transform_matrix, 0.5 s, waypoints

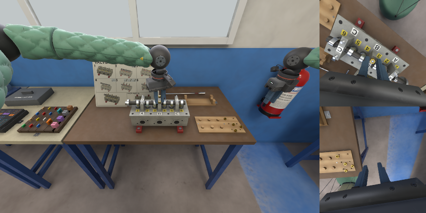R 653 -563 152, 0 0 -100, 14 -99 0, 28. L 640 -1 164, 0 0 -100, -36 93 0, 21. Base. Head 0 39. Camera 147 -4 532, 77 0 -64, 0 -100 0
right matrix: 0.990 0.143 -0.001 0.653 0.143 -0.990 -0.002 -0.563 -0.002 0.001 -1.000 0.152; gripper: 0.028
left matrix: -0.932 -0.361 0.001 0.640 -0.361 0.932 0.001 -0.001 -0.001 0.000 -1.000 0.164; gripper: 0.021
base: 0.000 0.000 0.000
head: 0.000 0.682

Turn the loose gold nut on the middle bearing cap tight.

right matrix: 0.990 0.143 -0.001 0.653 0.143 -0.990 -0.001 -0.563 -0.001 0.000 -1.000 0.152
left matrix: -0.098 -0.995 -0.002 0.641 -0.995 0.098 -0.005 -0.002 0.005 0.001 -1.000 0.163
